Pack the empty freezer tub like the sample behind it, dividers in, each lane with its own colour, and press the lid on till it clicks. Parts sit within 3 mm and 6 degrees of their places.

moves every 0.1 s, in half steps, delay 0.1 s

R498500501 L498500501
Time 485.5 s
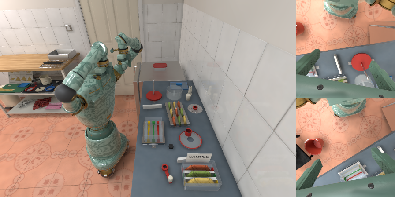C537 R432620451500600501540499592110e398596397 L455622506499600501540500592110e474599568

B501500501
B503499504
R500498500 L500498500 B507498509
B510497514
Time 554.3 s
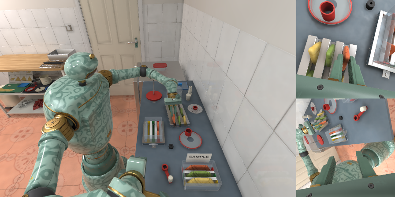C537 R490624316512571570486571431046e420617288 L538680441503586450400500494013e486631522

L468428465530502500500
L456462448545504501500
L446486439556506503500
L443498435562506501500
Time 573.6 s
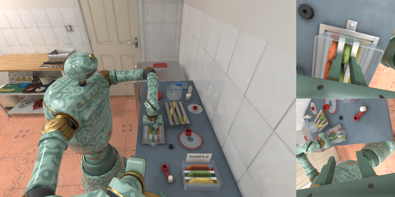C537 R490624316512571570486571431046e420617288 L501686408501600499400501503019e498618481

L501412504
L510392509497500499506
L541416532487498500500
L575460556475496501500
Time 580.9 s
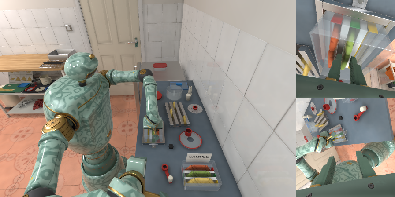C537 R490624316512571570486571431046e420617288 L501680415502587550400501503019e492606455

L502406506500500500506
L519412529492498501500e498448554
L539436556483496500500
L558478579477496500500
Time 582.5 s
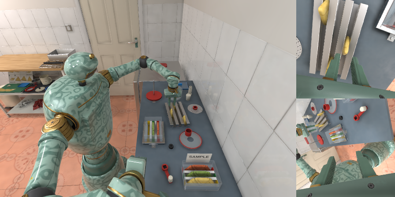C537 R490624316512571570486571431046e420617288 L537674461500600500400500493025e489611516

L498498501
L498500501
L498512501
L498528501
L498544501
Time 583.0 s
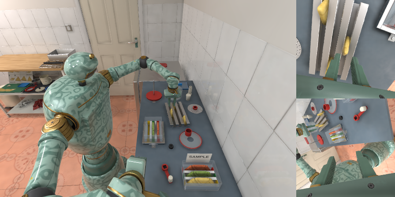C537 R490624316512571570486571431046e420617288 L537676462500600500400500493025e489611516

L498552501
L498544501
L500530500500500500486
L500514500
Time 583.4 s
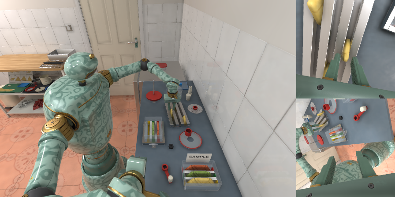C537 R490624316512571570486571431046e420617288 L537686462500600500400500493025e489616516

hold
hold
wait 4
L498498501
L498480501
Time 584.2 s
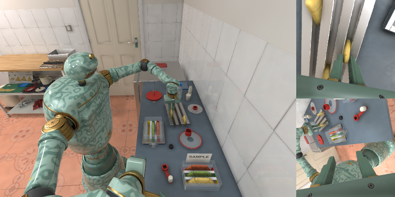C537 R490624316512571570486571431046e420617288 L537687462500600500400500493014e490617515

L498454501
L497418499
L492396494
L463406473500502500500
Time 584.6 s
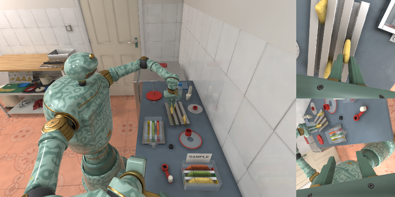C537 R490624316512571570486571431046e420617288 L537675461500600500400500493014e489612516

L432432448500504500500
L409466430500506500500
L400494423501508502500
L395508421501508502500
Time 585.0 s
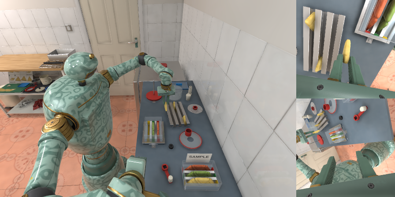C537 R490624316512571570486571431046e420617288 L522663450501600500400501496014e487605515

L395510419499508503500
L400510423498506501500
L411508430498506501500
L433506450
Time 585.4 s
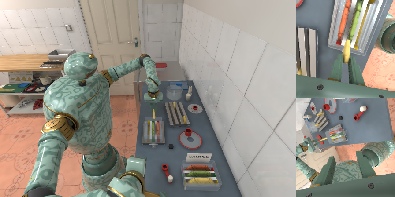C537 R490624316512571570486571431046e420617288 L502665434501600500400501501014e491604507

L457504469
L479504484500502500500
L492502494500502500500
hold
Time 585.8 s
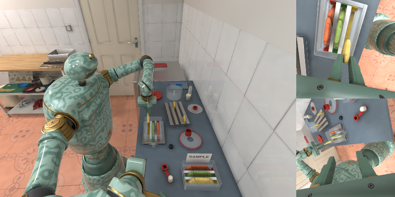C537 R490624316512571570486571431046e420617288 L494666428501600500400501503014e493605501

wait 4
L501500502
hold
hold
hold
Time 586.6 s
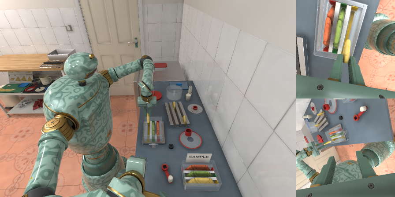C537 R490624316512571570486571431046e420617288 L494666428500600500400500503014e493605501

L497512499501500502500
L497528499
L500544500501498502500
L500552500
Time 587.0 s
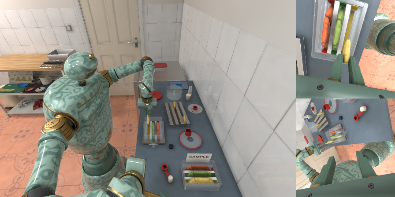C537 R490624316512571570486571431046e420617288 L494671428499600501400499503014e494608500

L500554500500500500500
L498552501
L498548501
L498542501
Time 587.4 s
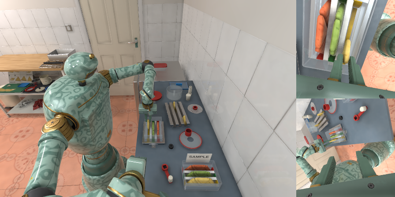C537 R490624316512571570486571431046e420617288 L494681428499600501400499503014e495613500

L500528500
L500512500500500500510
L498502501500500500505
L498502501
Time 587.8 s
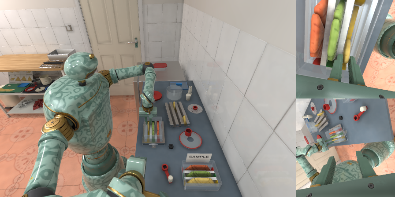C537 R490624316512571570486571431046e420617288 L494686428499600501400499503019e496617499

hold
hold
hold
L498474501
L500446500
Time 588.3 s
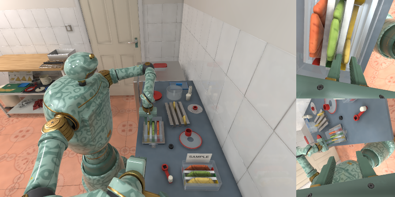C537 R490624316512571570486571431046e420617288 L494686428499600501400499503019e496617499

L501412504
L508394512500500500506
L536414542500498500500
L567452574500496500500
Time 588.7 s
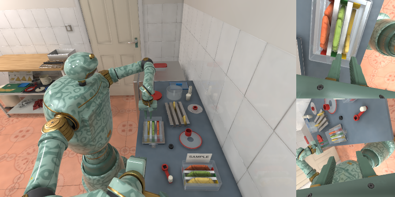C537 R490624316512571570486571431046e420617288 L495670429499600501400499503024e494608501

L587490594500494500500
L591512601500494500500
L594524602499494498500
L594524602
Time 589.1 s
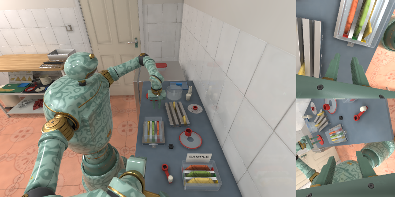C537 R490624316512571570486571431046e420617288 L511665446499600500400499499025e488606515

L594526602501496497500
L594526602502494499500
L590524597502494499500
L583520589501496497500
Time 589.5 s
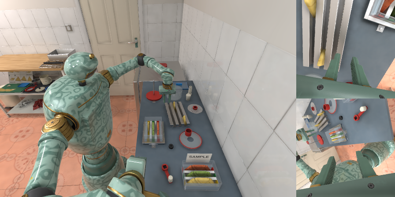C537 R490624316512571570486571431046e420617288 L531671468499600500400499496025e484609523

L562516567501496497500
L539512543
L518506521
hold
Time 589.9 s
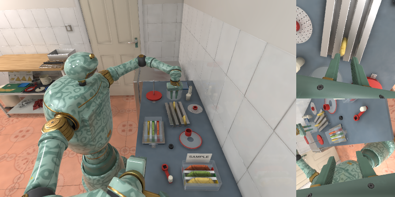C537 R490624316512571570486571431046e420617288 L544674482499600500400499493025e484612523

hold
hold
L499514498
L501530497
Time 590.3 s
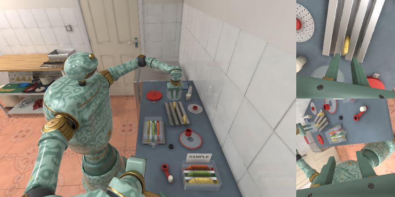C537 R490624316512571570486571431046e420617288 L545674483500600500400500493025e484612523

L502546499499500498500
L500552500
L498546501
L498530501500500500486
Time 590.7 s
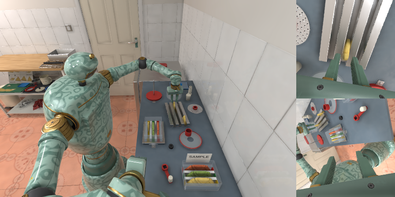C537 R490624316512571570486571431046e420617288 L545684483500600500400500493025e485616523

L500514500
hold
hold
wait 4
L500498500
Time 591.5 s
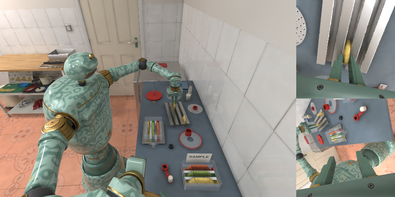C537 R490624316512571570486571431046e420617288 L545687483500600500400500493014e485618523

L498480501
L498456501
L497422499
L494400494
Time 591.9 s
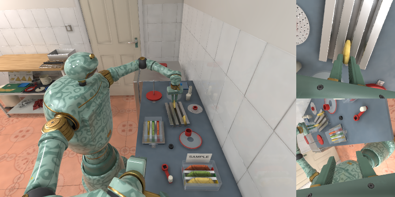C537 R490624316512571570486571431046e420617288 L545681483501600500400501493014e485616524

L479400471
L462416446500502500500
L444446420501504502500
L431474403501504502500
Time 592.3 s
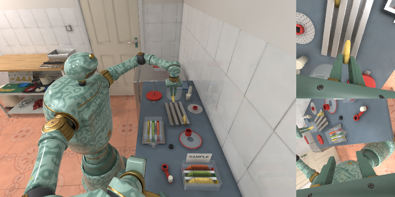C537 R490624316512571570486571431046e420617288 L540662475501600500400501494014e483607523

L426492395501504502500
L426496395500504500500
L426500395498504501500
L426502395498504501500
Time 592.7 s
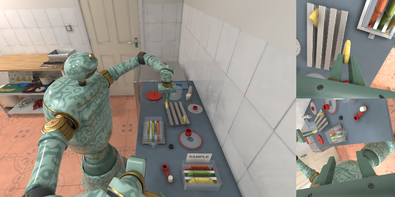C537 R490624316512571570486571431046e420617288 L525660453501600501400501497014e486604517

L426506393498504501500
L426510393498504501500
L426514395498504501500
L427516397500506500500
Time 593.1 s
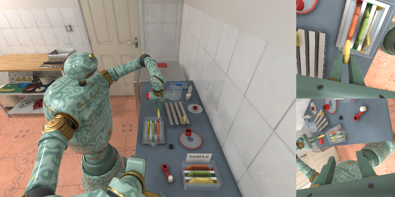C537 R490624316512571570486571431046e420617288 L509661431501600500400501499014e492604504

L431518403
L439518413499504503500
L456514435
L473508459
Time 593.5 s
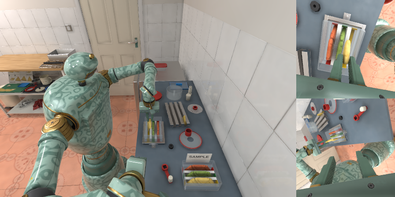C537 R490624316512571570486571431046e420617288 L496665412500600501400500503014e496605486

L487504481
hold
hold
hold
L499512503
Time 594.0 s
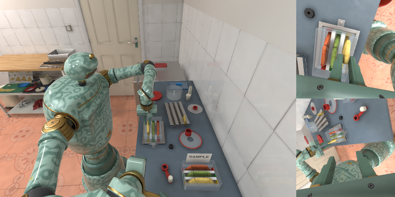C537 R490624316512571570486571431046e420617288 L493666408500600500400500503014e496606481

L497528503
L497544503
L499554503
L500556500
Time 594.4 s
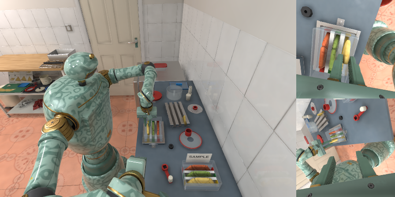C537 R490624316512571570486571431046e420617288 L493671409500600500400500503014e497609481

L500554500
L500548500
L500540500
L498526501
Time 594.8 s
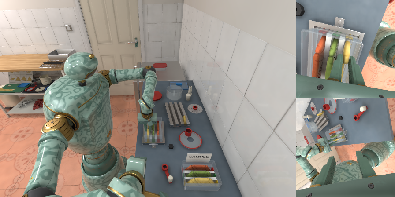C537 R490624316512571570486571431046e420617288 L493683408500600500400500503014e498616481

L498512501500502500510
L498504501500500500505
L500500500500500500500
L500500500
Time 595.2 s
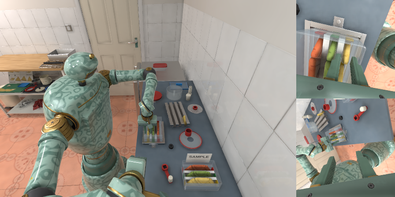C537 R490624316512571570486571431046e420617288 L493687409500600500400500503019e498618480

hold
hold
L498476501
L498448501
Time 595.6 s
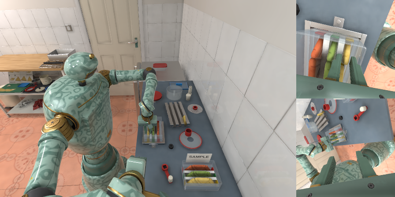C537 R490624316512571570486571431046e420617288 L493686409500600500400500503019e498618480

L501412502
L510392509498500501506
L545414526489498500500
L584454546479496501500
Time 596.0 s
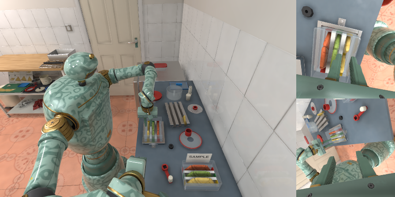C537 R489624316512571570486571431046e420617288 L495668410500600499400500503019e497609482

L608492559475494501500
L616514563472494499500
L616524563471494497500
L617526565471494497500
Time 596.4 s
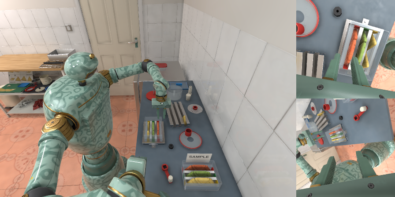C537 R490624316512571570486571431046e420617288 L518667422500598480400500499025e495612500

L618526564471496497500
L618524564472496499500
L613522560474494499500
L602520555476494498500
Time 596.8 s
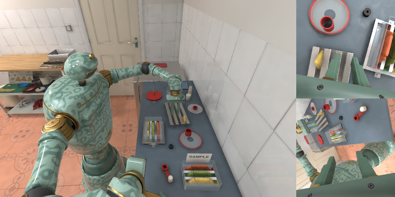C537 R490624316512571570486571431046e420617288 L542672435501592461400499496025e492621510

L576516541482496498500
L547510526489498498500
L520504510495498498500
hold
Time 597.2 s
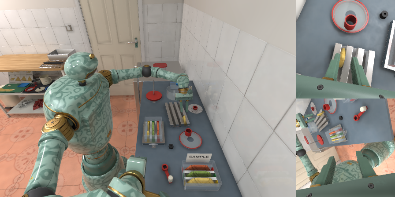C537 R490624316512571570486571431046e420617288 L557675443503587450400499493025e493626509

hold
L500500500
hold
hold
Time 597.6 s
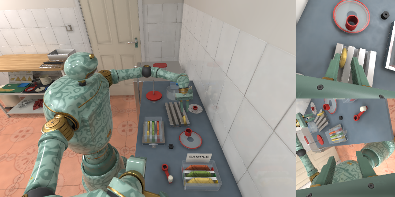C537 R490624316512571570486571431046e420617288 L557675443504587450400500493025e493627509

hold
hold
L497498499
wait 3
L500514500
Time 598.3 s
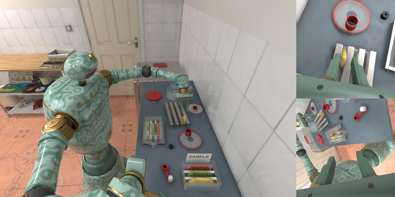C537 R490624316512571570486571431046e420617288 L557675443504587450400500493025e493627509

L500530500
L500548500
L500554500
L498546501
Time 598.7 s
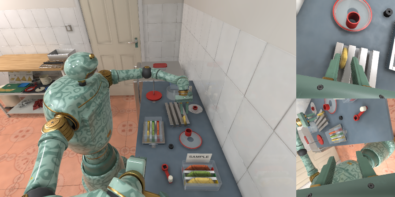C537 R490624316512571570486571431046e420617288 L557681442503587450400500493025e493629508

L499530503500500500486
L499514503
L500504500
hold
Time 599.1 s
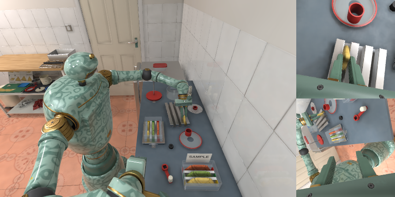C537 R489623316512571570486571431046e420617288 L557688443503586450400500493014e493633507

hold
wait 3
L498500501
L498484501
L498460501
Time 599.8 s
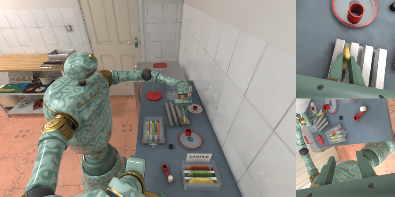C537 R490624316512571570486571431046e420617288 L557688443503587450400500493014e493633507

L498422501
L495396498
L474392488511500500500
L451408475522502501500
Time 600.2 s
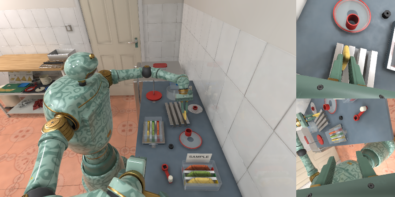C537 R490624316512571570486571431046e420617288 L557674442504587450400500493014e493626509

L422442460535504502500
L401476448546504503500
L390494442552504503500
L390498442552506503500
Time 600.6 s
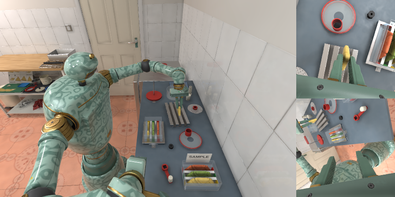C537 R490624316512571570486571431046e420617288 L542661435502596471400501495014e493613506

L390500442552506503500
L391502444551504501500
L391504444551504501500
L391506444550504503500
